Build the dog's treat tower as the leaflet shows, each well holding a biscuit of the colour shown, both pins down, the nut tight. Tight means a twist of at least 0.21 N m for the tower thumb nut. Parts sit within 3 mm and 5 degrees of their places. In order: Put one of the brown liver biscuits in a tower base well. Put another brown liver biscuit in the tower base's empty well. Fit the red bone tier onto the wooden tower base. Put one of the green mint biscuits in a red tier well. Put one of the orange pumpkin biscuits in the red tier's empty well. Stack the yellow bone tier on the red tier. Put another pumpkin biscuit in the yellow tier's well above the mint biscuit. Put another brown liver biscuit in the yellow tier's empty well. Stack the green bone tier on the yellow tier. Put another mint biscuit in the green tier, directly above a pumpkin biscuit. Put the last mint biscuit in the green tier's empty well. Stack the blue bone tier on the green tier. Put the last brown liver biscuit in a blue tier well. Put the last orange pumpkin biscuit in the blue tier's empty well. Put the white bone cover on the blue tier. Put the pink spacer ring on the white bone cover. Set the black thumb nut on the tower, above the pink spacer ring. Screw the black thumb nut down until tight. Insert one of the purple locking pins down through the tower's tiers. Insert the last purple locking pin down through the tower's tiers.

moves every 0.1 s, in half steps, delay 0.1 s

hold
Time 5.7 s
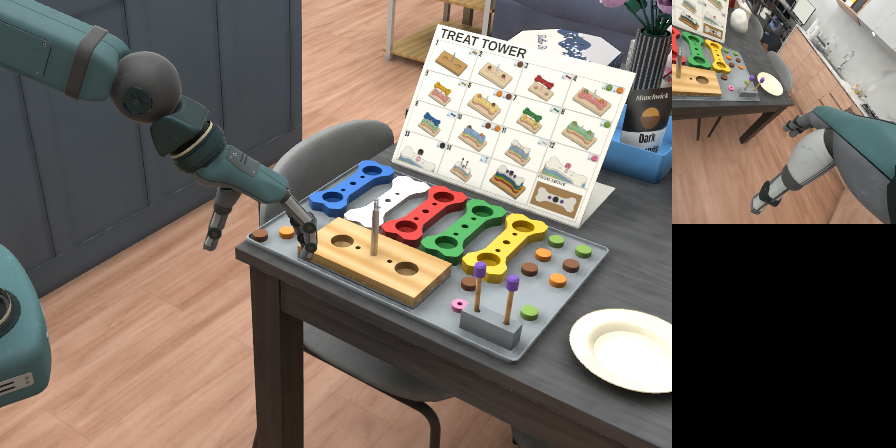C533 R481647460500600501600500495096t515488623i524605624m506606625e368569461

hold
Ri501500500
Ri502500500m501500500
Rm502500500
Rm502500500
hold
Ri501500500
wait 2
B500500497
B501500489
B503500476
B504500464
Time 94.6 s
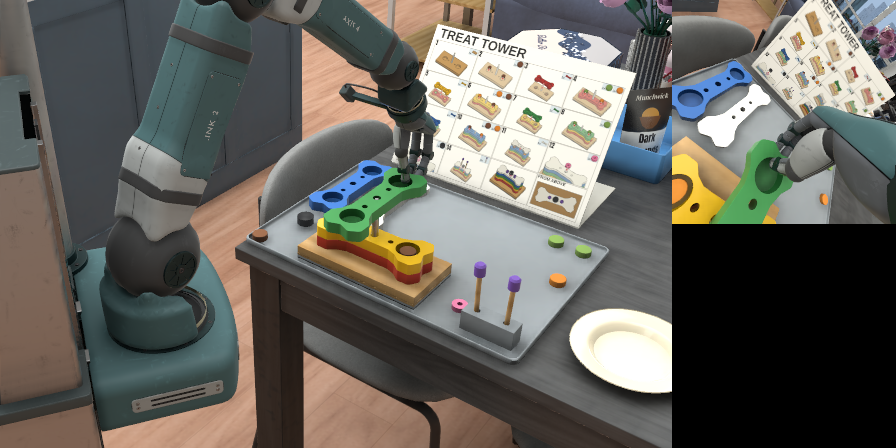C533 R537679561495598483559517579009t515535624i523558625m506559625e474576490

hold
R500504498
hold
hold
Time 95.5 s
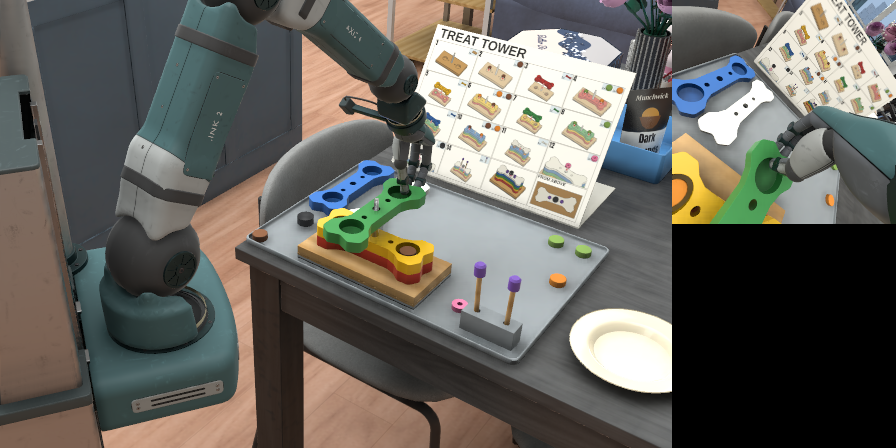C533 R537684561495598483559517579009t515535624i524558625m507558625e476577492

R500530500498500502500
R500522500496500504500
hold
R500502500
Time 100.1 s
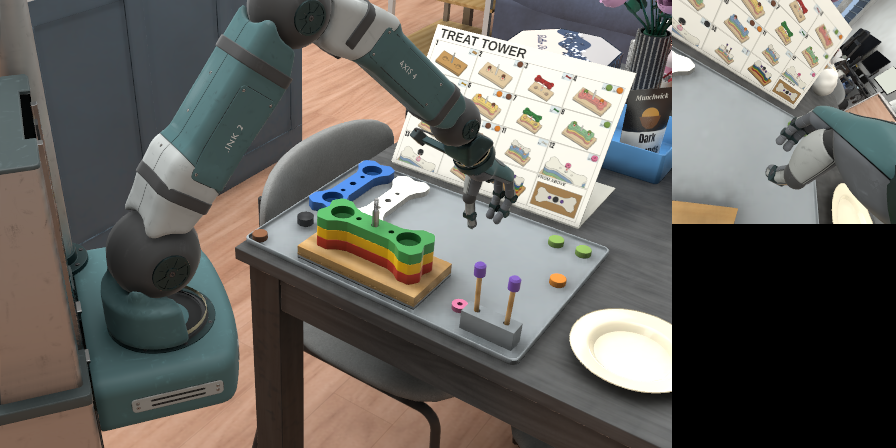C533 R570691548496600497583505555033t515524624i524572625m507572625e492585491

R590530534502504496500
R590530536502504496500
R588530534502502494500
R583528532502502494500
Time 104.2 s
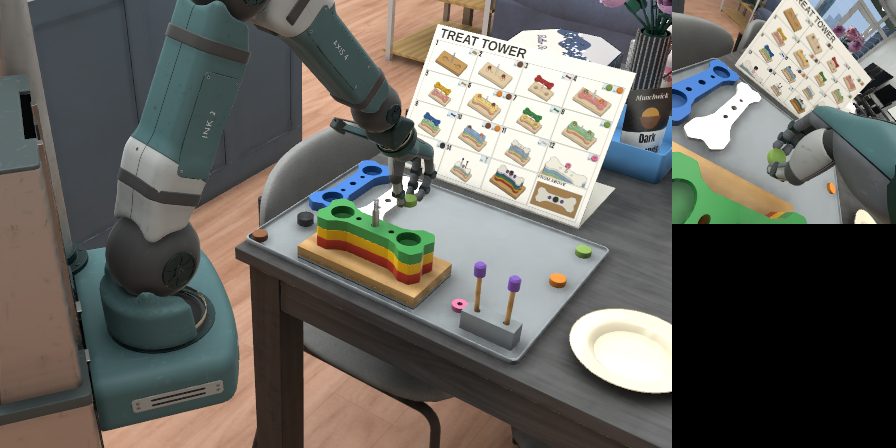C533 R534686557501600500569499573020t515528624i524561625m506565625e473575487

R397496483498484502500
R407500483498486502500
R423504486500488502500
R448514493500492502500
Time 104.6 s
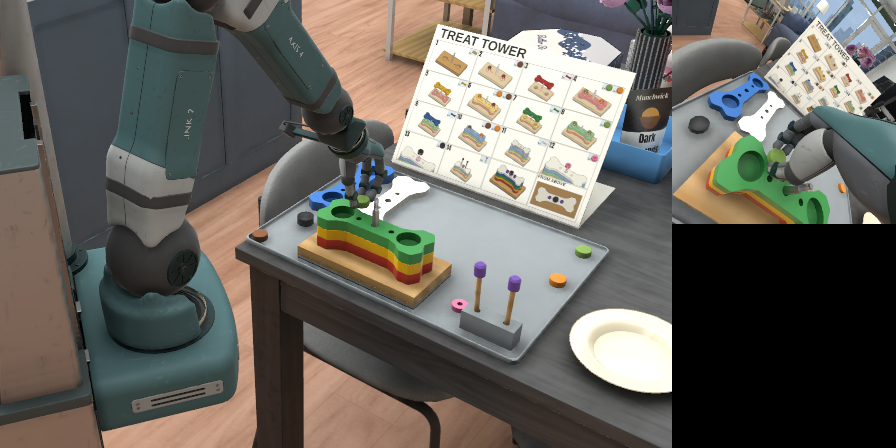C533 R514685553501600500561500579020t515528624i524561625m506565625e462570480

R472520499t501505499i499499500
R490516502
R496506502
Rm501497499
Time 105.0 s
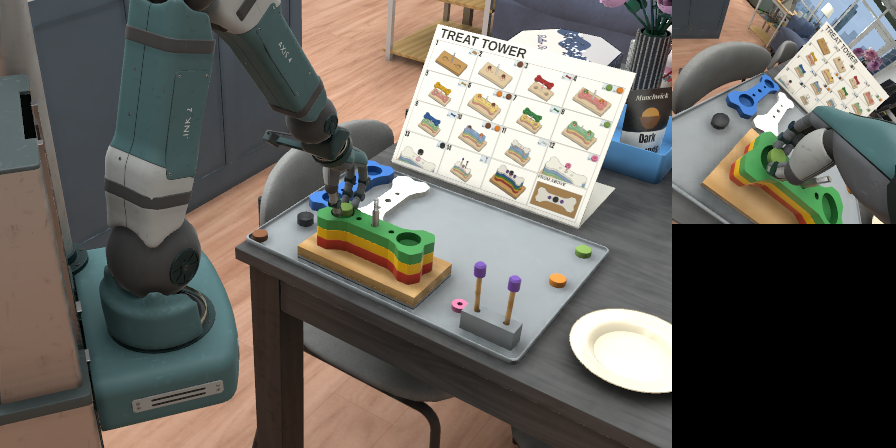C533 R509688552500600500559500581020t516528624i524561626m506565625e461570479

hold
hold
hold
R498500500500498500500t500504499i500498499m500498499
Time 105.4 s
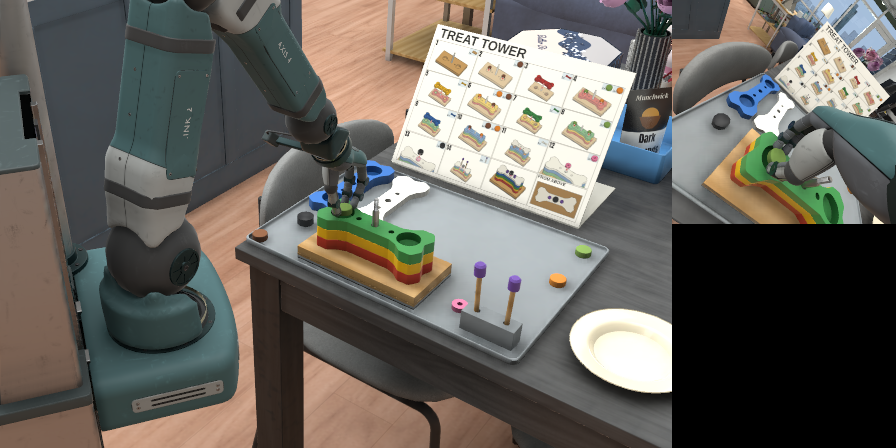C533 R509688553500600500559500581021t516528624i524562626m507565625e461570479

Rt500501500i500499500m500499500
Rt500499500i500501500m500501500
R500500500500500500500t500497500i499503500m500504500
Rt500495500i499505500m500505500
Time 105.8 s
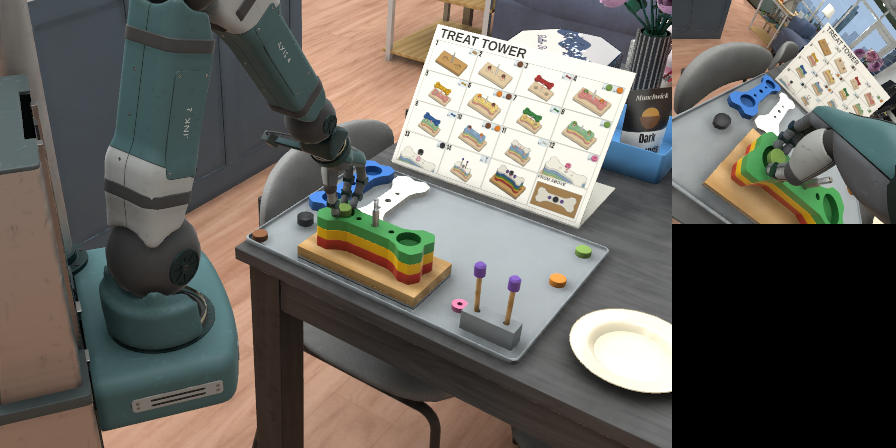C533 R508688553500600500558500581024t515526625i524564626m507566626e461570479

Rt500494500i500508500m500506500
Rt500498500m500503500
Ri500503500
hold
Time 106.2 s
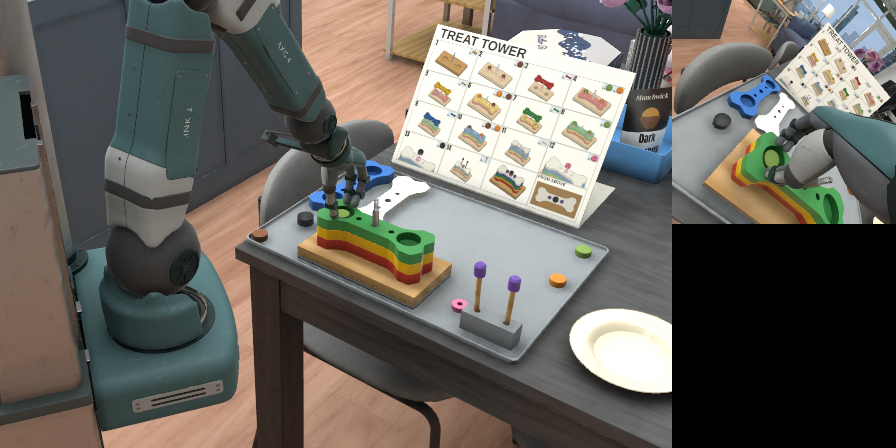C533 R508688553500600500558500581035t515522625i524571626m507571626e461570479

Ri500499499
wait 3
R506494506504500496500
R509490514510500493500
R511492519514500491500
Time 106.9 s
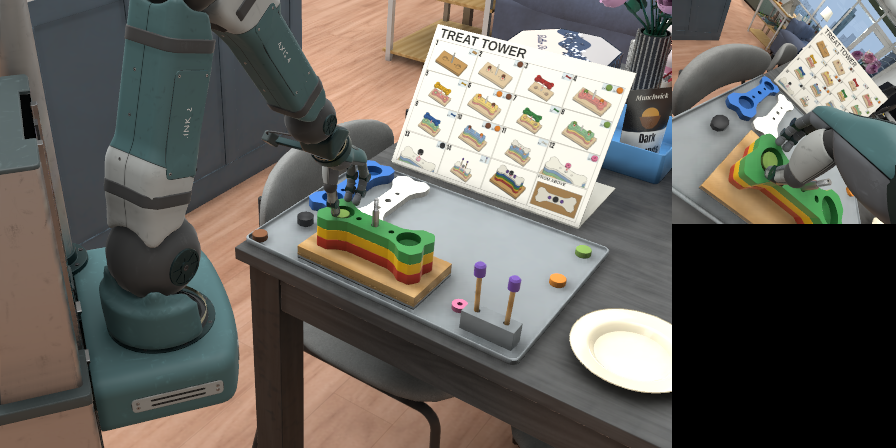C533 R509688553501600501558499581034t515522625i524571625m507571626e461570479

R511496519514500491500
R509506512510500493500
R506514506
R504510502502500498500
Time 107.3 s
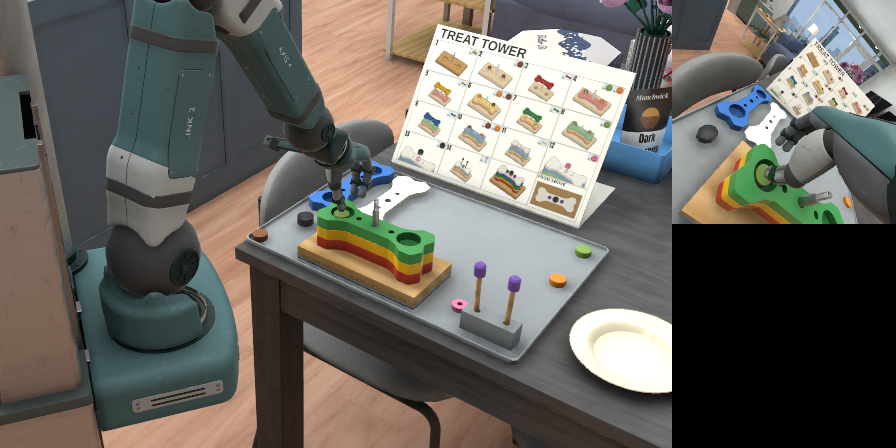C533 R511687557507599510558487581034t515522625i524571625m507571626e462570481

R504504500
R504500496
R504500496500502500500
hold
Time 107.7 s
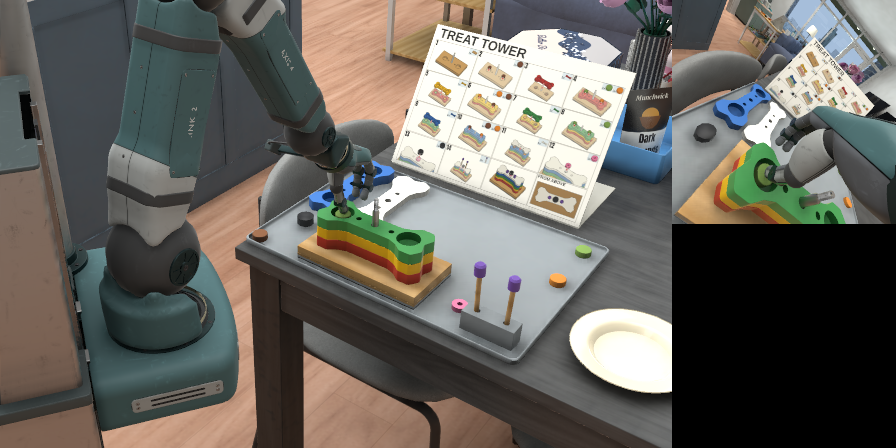C533 R512688557508599511558486580034t515523625i524571625m507571626e463571482

hold
R500492496
R500482490t499500499
R499482486500502500500t499500500
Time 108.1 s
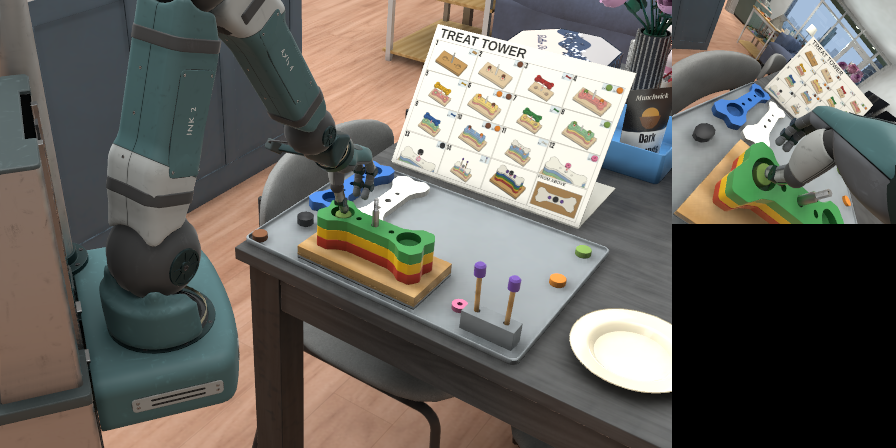C533 R512688557508599511558486580034t515523625i524571625m507571626e462570481

R501488484
R500496490500502500500
hold
R500500498
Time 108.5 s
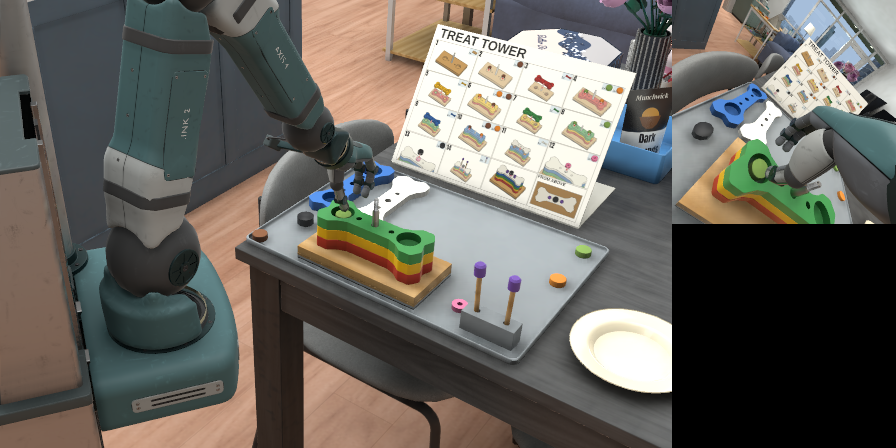C533 R512685554508599511559486579034t515523625i524571625m507571626e460569478

hold
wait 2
R518492505498502502500t500497500i500503500m500502500
R538486508498506502500
R563488513496510504500
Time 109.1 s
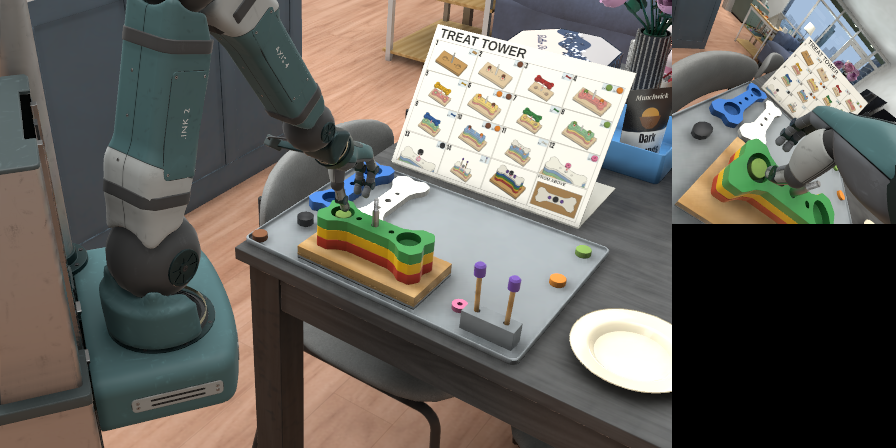C533 R514685554508599510560487579034t515522625i524571625m507572626e460569478

R585492516494514504500
R601500515494516504500
R606508509496516504500
R608514503496516502500
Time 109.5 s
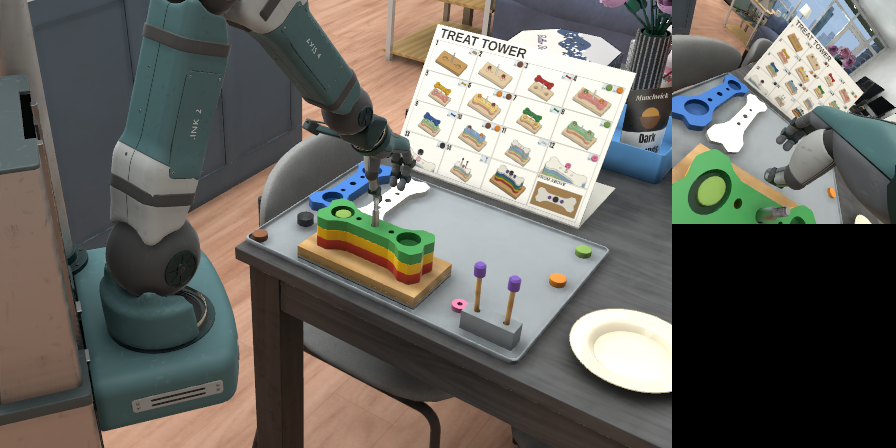C533 R530683557505600506567492574039t515520625i524573625m507573626e468572483

R608518497498516502500
R608522493498516502500
R606524493498514500500
R606526493500514500500
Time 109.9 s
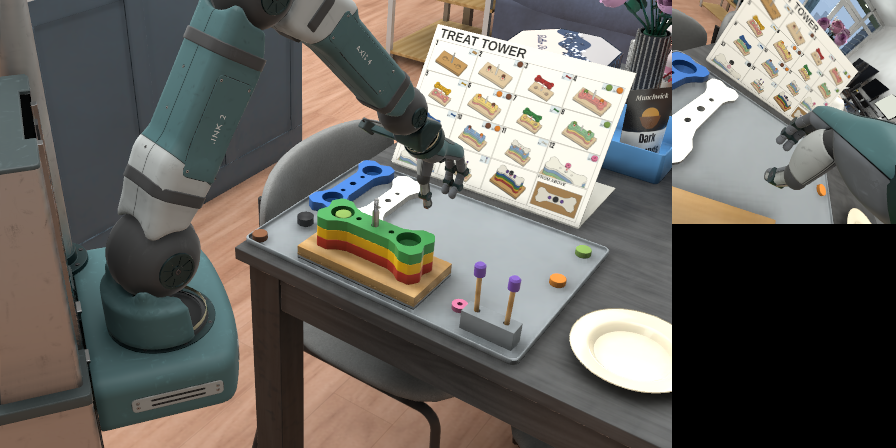C533 R552687558503600503576496565039t515520625i524573625m507573626e481579490

R607526491500514500500
R607526491498512500500
R605526491498510500500
R605526491500510500500
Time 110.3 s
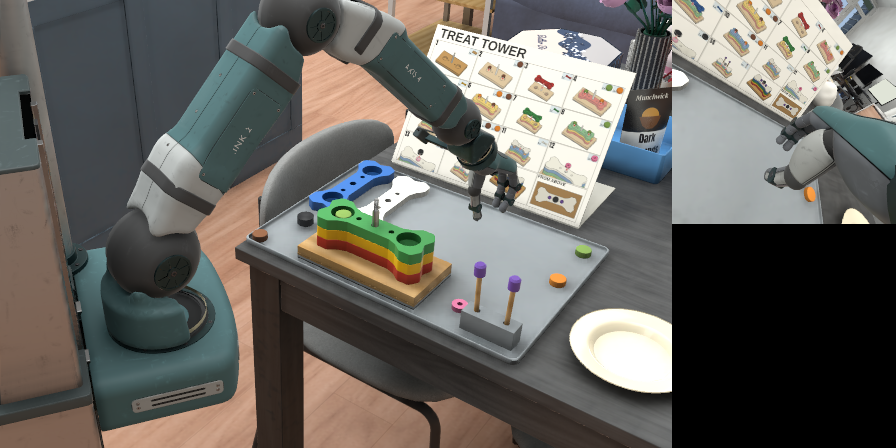C533 R575692557502600502582498558039t515520625i524573625m507573626e494588495

R607526491500510500500
R607526491500510500500
R604526493500510500500
R596526493500508500500
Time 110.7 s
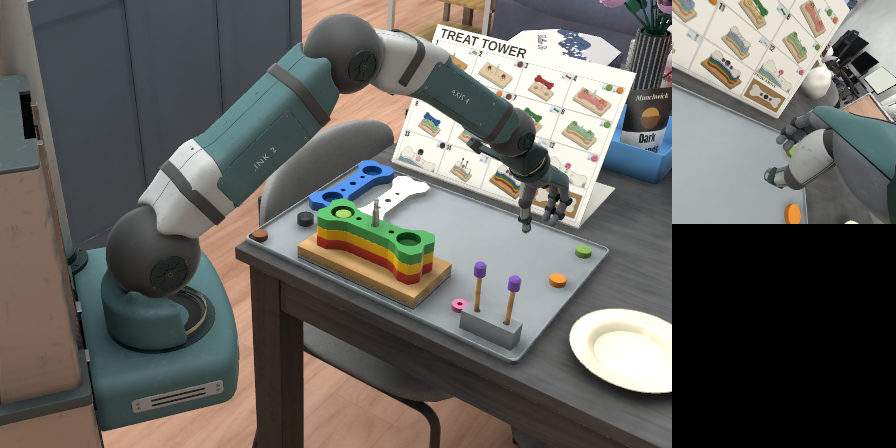C533 R594697556501600500585499552039t515520625i524573625m507573626e508602498

R586524492500506500500
R560524495500504500500
R532524498
R512516499
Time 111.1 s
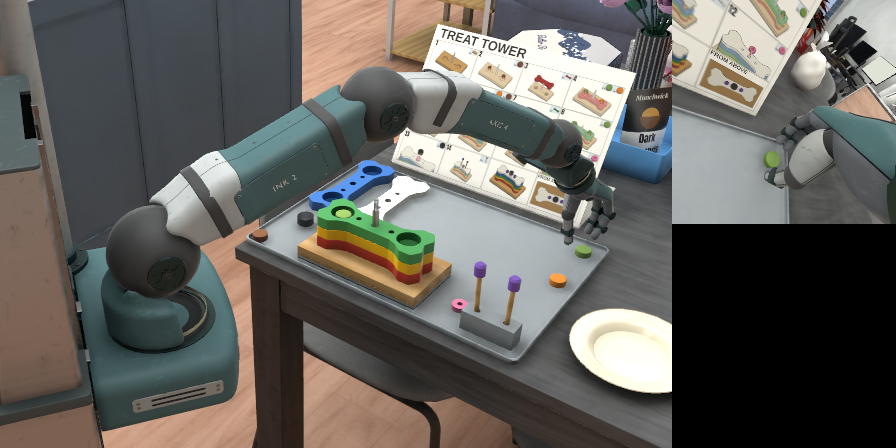C533 R613702555499600500588501547039t515520625i524573625m507573626e518619499

R504506498
hold
hold
hold
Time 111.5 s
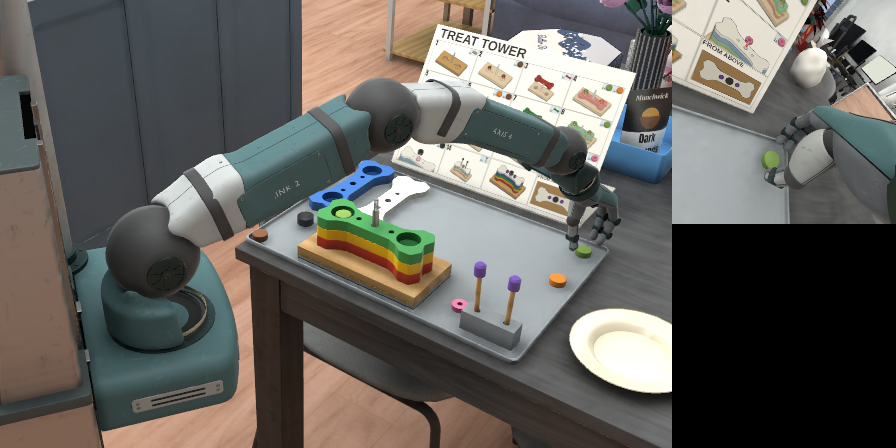C533 R616705554500600500588500547039t515520625i524573625m507573626e519622499

R500508500
R500516500t501507500i500496500m500494500
R500520500
R500516500i500496500m500494500
R500510500t500505500i500496500m500494500
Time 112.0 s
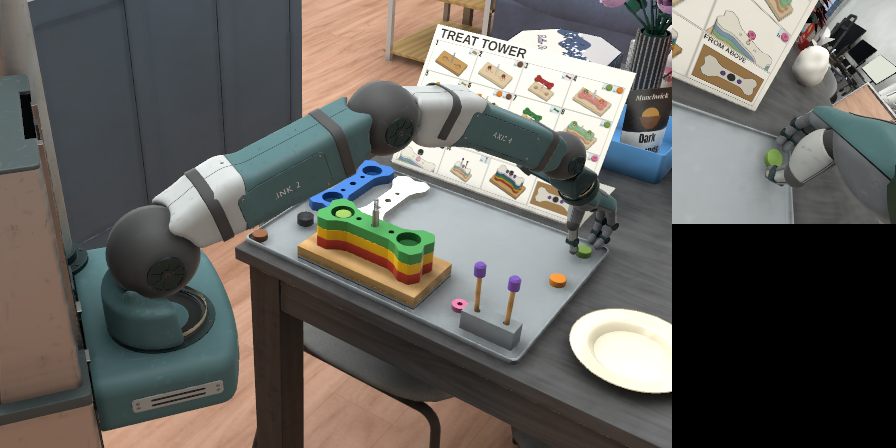C533 R616708554500600500588500547031t515524625i524571625m507569626e519623499

Rt500505500i500496500m500494500
Rt500500499i500496500m500499499
Rt500499499i500496500
Ri500495500
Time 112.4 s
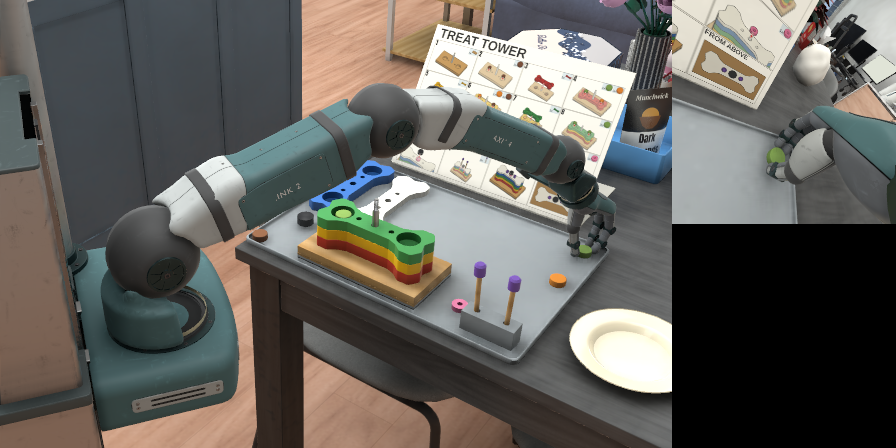C533 R616709555500600500588500547024t515527625i524566625m507565626e520624499

Rt500503500i500501500m499498500
Rt500507499i500501500m499497500
R498496500
R492482498t500505499i500499499
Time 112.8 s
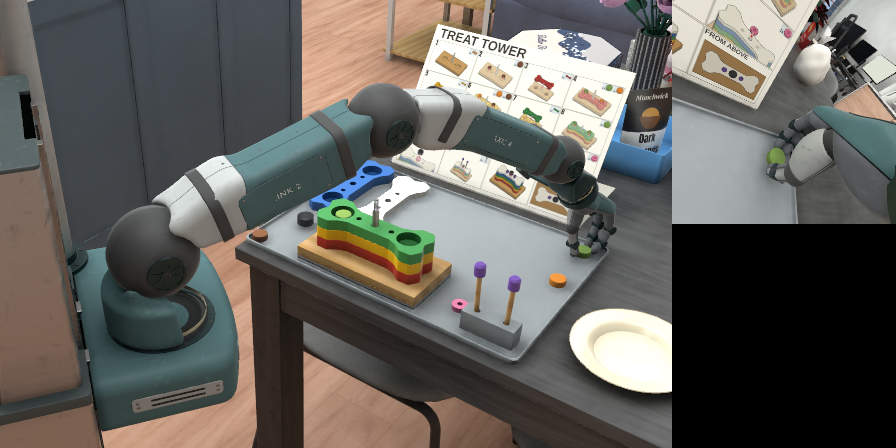C533 R616709555500600500588500547024t515527624i524566625m506565625e520624499

R478466493t500503499i500498499
R449462485
R419466478500498500500
R401466473500496500500
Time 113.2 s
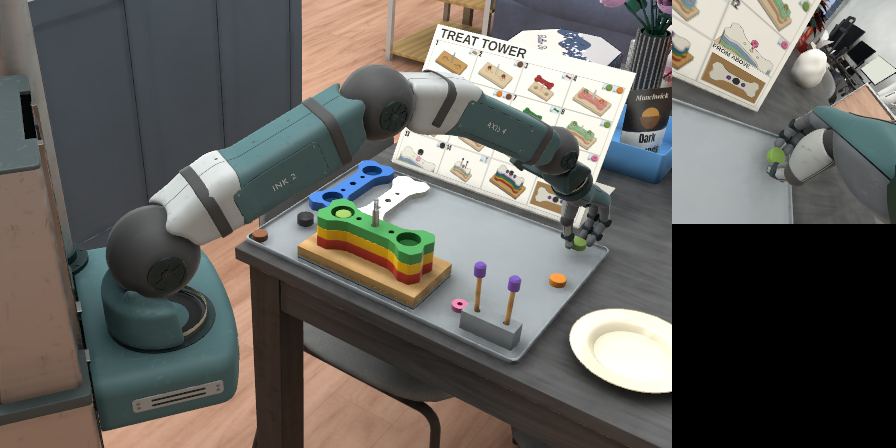C533 R610704553500600500588500547023t516528624i524565625m506565626e516614498

R397466471500496500500t500504500m500497499
R395468473500496502500i499498500
R395468473498494502500t500505499m500496498
R395468473498494502500
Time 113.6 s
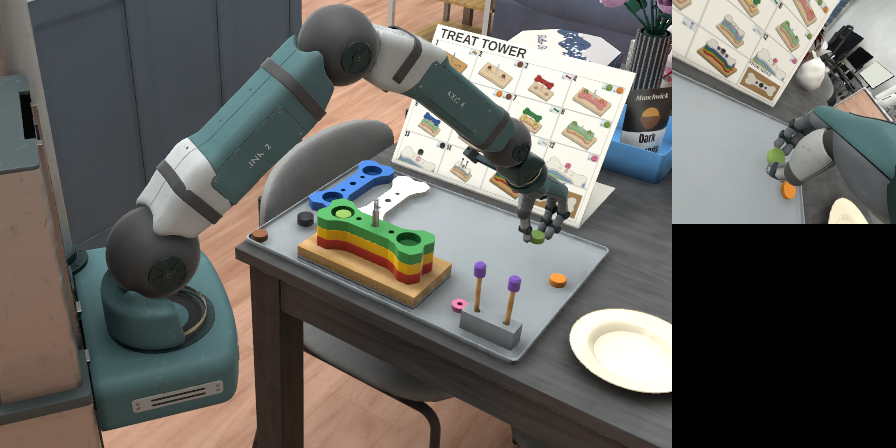C533 R589697547501600501587499549023t516528624i524565625m506564626e503594493

R395466473500494502500
R395468473500494502500
R395468473498494502500
R397468473498494502500
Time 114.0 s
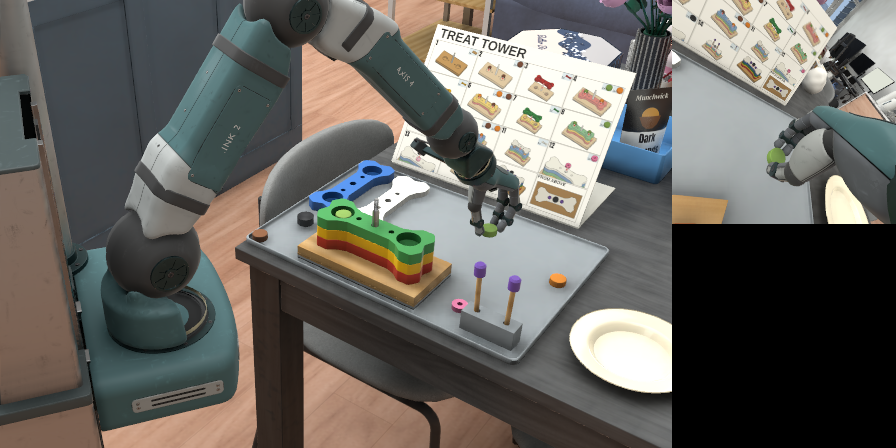C533 R570691542501600501585499553022t516528624i523565625m506564625e487580486

R397468475498492502500
R403472477498492502500
R415480480500494502500
R439498485500496502500
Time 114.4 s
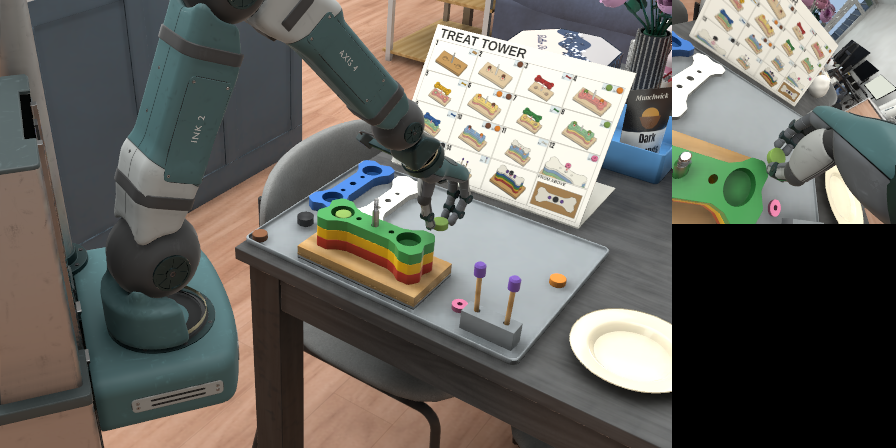C533 R548684536501600500582499557022t516528624i523565625m506564625e470571478

R458516492498496502500
R480528499
R494532502
R498522500500500502500
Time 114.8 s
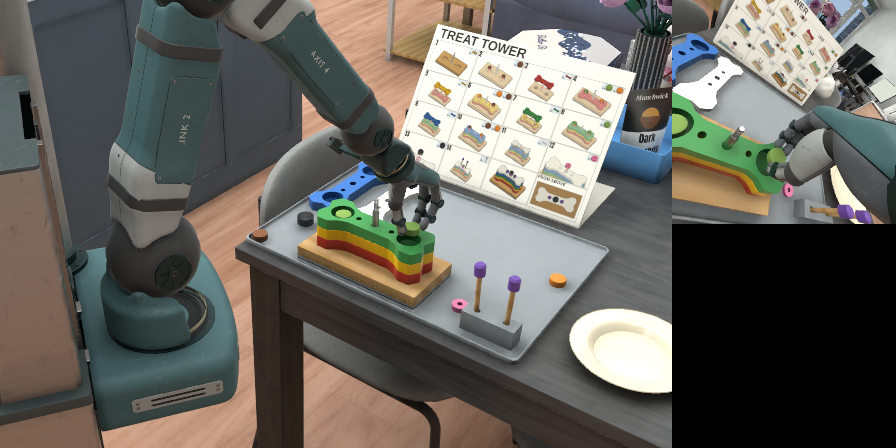C533 R536685532500600500580500560022t516528624i523565625m506564625e466570475

hold
hold
hold
hold
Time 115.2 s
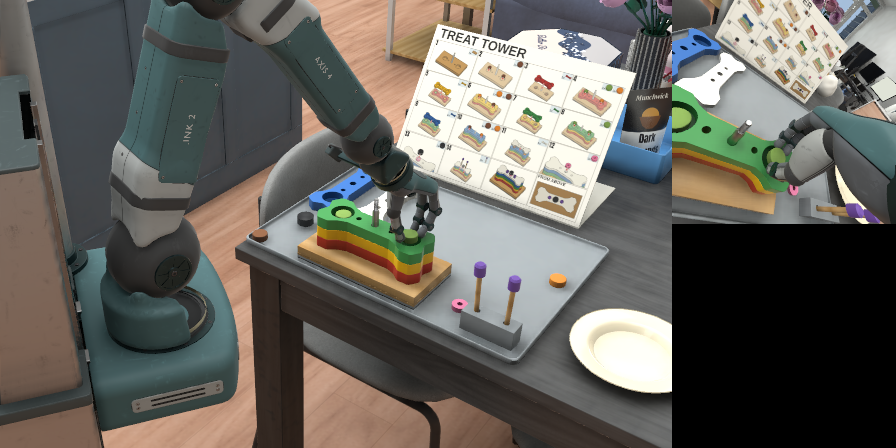C533 R535688532500600500580500560022t516528624i523565625m506564625e467570476

R500500500t499505499
Rt499504499m500498499
Rt500501500i500499500m500499500
Rt500499500i500501500m500501500
Rt500497500i500503500m500503500
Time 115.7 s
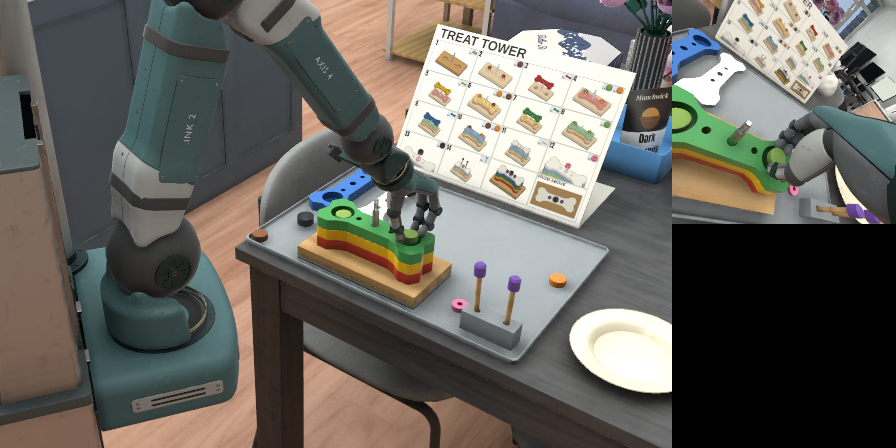C533 R535688533500600500580500560023t515527624i523565625m506564625e467570476

Rt500496500i500505500m500505500
hold
Rm500503500
Ri500501500m500502500
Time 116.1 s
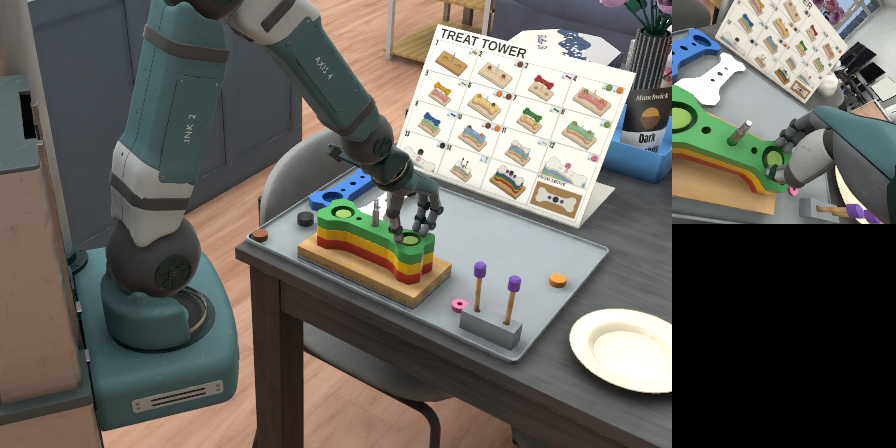C533 R535688533500600500580500560031t515524624i524569625m506569625e467570476

Ri500501500
hold
hold
R508494502504500494500
R518490503508502490500
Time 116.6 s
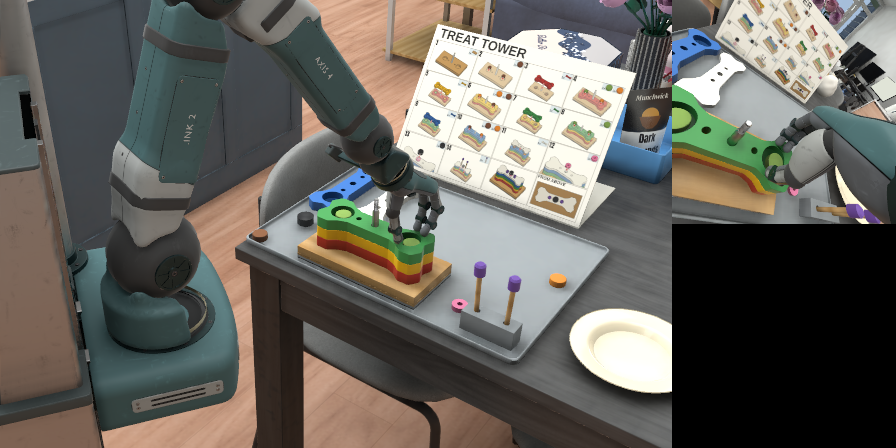C533 R535688533500600500580500560033t515523624i524571625m506571625e467570476

R524492503511502487500
R526496505511502487500
R518506503506502490500
R510514502504500494500
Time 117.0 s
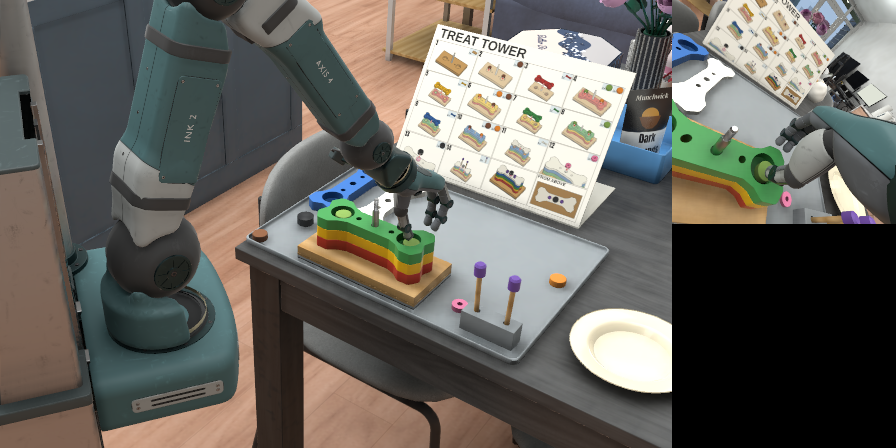C533 R540687534509599506581489558033t515523624i524571625m506571625e468571477

R502510504
R496504506
R494500506500498500500
R496502506
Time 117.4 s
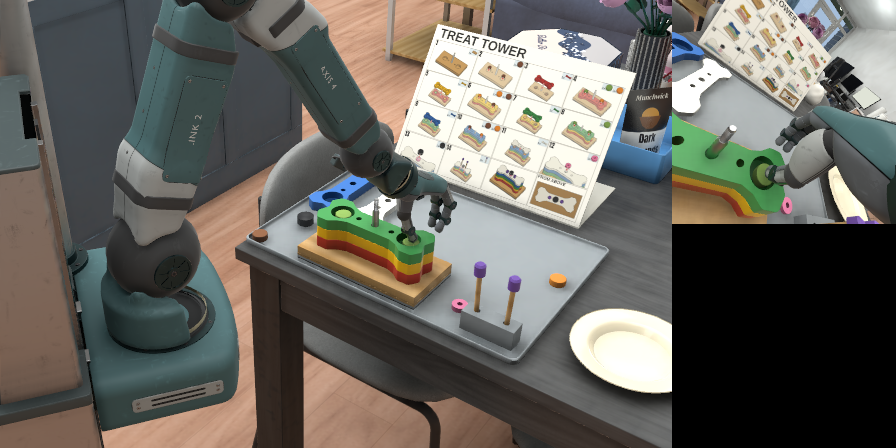C533 R541688535511599508580486558033t515523624i524571625m506571625e470571478

hold
R500498500t500499500
R500490494
R500484490500502500500
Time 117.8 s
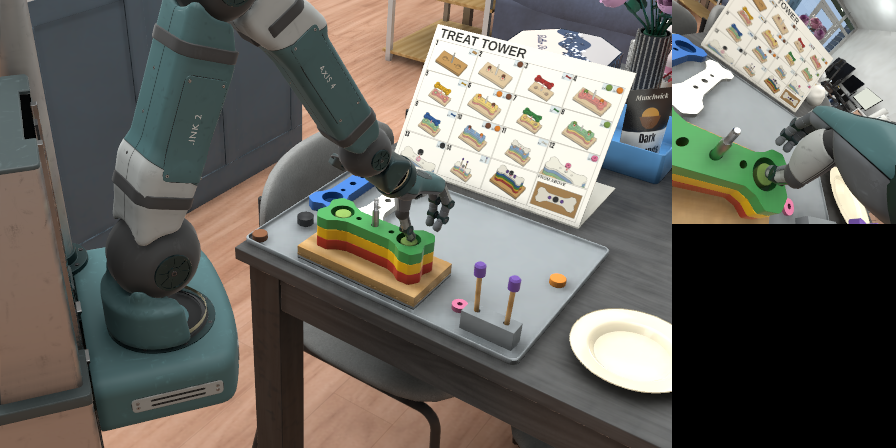C533 R541688535511599508580486559033t515523624i524571625m506571625e470571478

R501484486
R501488484500504500500
R501494488
hold
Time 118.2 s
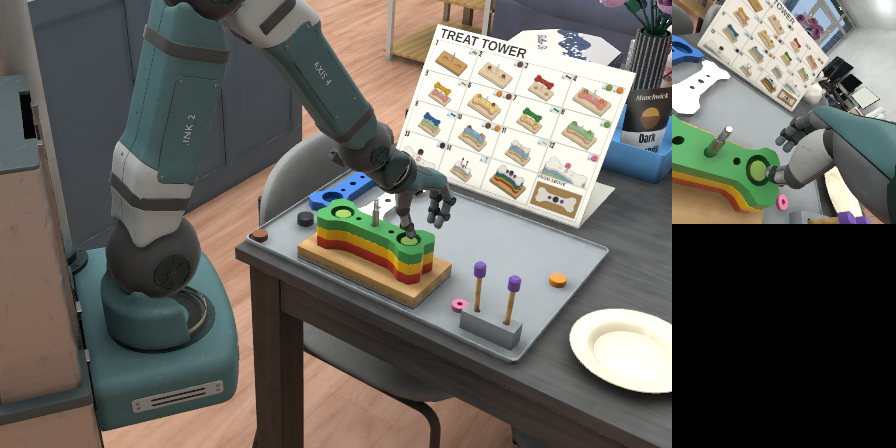C533 R541686533511599508580486558034t515522624i524571625m506571625e467570476

hold
hold
hold
R501496516500498502500t500505500i500495500m500495500
R502494538498494504500
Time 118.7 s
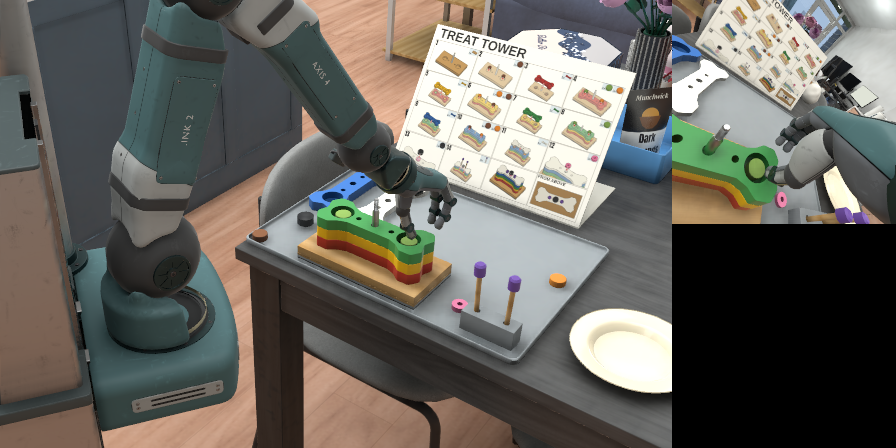C533 R541685532511599508581486557034t515522624i524571625m506571625e467570475

R503502566496490508500t500505500i500495500m500495500
R504510588493488512500t500501500i500499500m500499500
R503514602493486514500t500505499i500497499m500498499
R499514608493488514500t500501500i500499500m500499500
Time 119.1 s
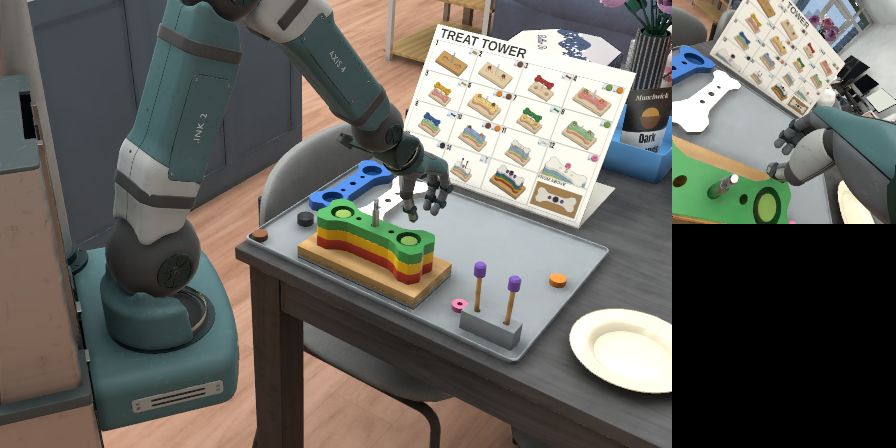C533 R541686545505600506578493563024t515527624i524566625m506565625e471572481

R495516608495488512500t500504499i500497499m500498499
R491518608496488510500t500498500i500501500m500501500
R487518607496488510500t500499500i500501500m501500500
R483518609494490510500t500499501
